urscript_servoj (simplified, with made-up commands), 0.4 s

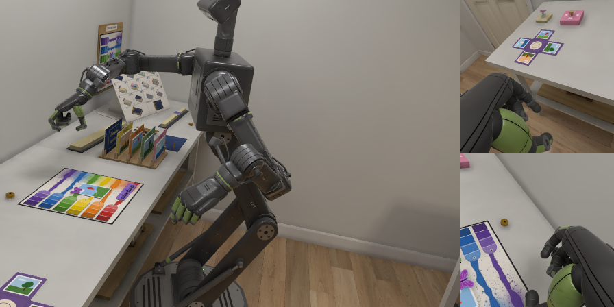R joints 79 25 -87 98 54 -59 69, 517 30 172, -8 25 -97, 96 28 -1, 30, tips 16 16 107, 16 79 108, 6 43 74, -10 40 66, -22 39 59. L joints -37 27 82 114 76 -89 -4, 170 561 164, 18 -30 -94, -87 -50 -1, 19, tips 15 -24 124, 15 -71 125, 7 -43 74, -10 -40 66, -21 -39 59. Torso joints 459. Base. Camera 331 1524 727, -24 -90 -36, -97 19 16
right: servoj([1.3859, 0.4418, -1.5223, 1.7141, 0.9449, -1.0373, 1.2006])
right: rq_move(174)
right: set_thumb([0.016, 0.016, 0.107])
right: set_index([0.016, 0.079, 0.108])
right: set_middle([0.006, 0.043, 0.074])
right: set_ring([-0.010, 0.040, 0.066])
right: set_little([-0.022, 0.039, 0.059])
left: servoj([-0.6377, 0.4633, 1.4273, 1.9933, 1.3338, -1.5582, -0.0620])
left: rq_move(206)
left: set_thumb([0.015, -0.024, 0.124])
left: set_index([0.015, -0.071, 0.125])
left: set_middle([0.007, -0.043, 0.074])
left: set_ring([-0.010, -0.040, 0.066])
left: set_little([-0.021, -0.039, 0.059])
set_torso([0.459])
set_base([0.000, 0.000, 0.0000])

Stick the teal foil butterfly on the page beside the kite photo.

right: servoj([1.4072, 0.5415, -1.5266, 1.7787, 0.8824, -1.1326, 1.3747])
right: rq_move(173)
right: set_thumb([0.015, 0.016, 0.106])
right: set_middle([0.006, 0.044, 0.073])
right: set_little([-0.021, 0.039, 0.059])
left: servoj([-0.6377, 0.4647, 1.4274, 1.9912, 1.3340, -1.5583, -0.0623])
left: set_middle([0.007, -0.044, 0.075])
left: set_ring([-0.010, -0.041, 0.065])
set_base([0.000, 0.000, 0.0001])
